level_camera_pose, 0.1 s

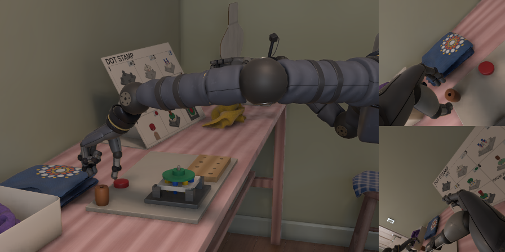R 130 302 1879, -53 -5 -85, -85 3 53, 96, tips 15 -12 123, 21 106 124, 4 106 125, -13 107 122, -28 104 102. L -211 467 1294, -1 100 -1, 90 0 -44, 48, tips 15 -16 124, 24 -78 125, 6 -78 125, -10 -41 66, -21 -39 59. Base. Camera 562, 0 26 96, 100 0 0
R532576720447495415415503553096t500500500i500500500m500500500r500500500l500500500 L447617573499600499590500456048t500500500i500500500m500500500r500500500l500500500 B500500500

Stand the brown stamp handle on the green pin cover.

R533576720447494415415503553096 L446620573500600500591500459047t499500500r500500501
